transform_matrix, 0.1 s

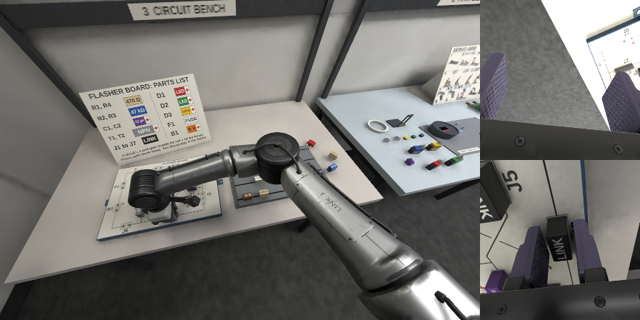R 495 97 27, 0 0 -100, -97 22 0, 27. L 526 452 264, 0 0 -100, 64 -77 0, 94. Base. Head -25 52. Camera 228 -32 553, 56 -26 -79, -42 -91 0
right matrix: -0.222 -0.975 0.003 0.495 -0.975 0.222 0.002 0.097 -0.003 -0.002 -1.000 0.027; gripper: 0.027
left matrix: 0.768 0.641 0.003 0.526 0.641 -0.768 0.002 0.452 0.004 0.001 -1.000 0.264; gripper: 0.094
base: 0.000 0.000 0.000
head: -0.435 0.906

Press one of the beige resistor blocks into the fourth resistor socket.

right matrix: -0.223 -0.975 0.003 0.492 -0.975 0.223 0.004 0.080 -0.005 -0.002 -1.000 0.055
left matrix: 0.768 0.641 0.004 0.526 0.641 -0.768 0.002 0.452 0.004 0.001 -1.000 0.264
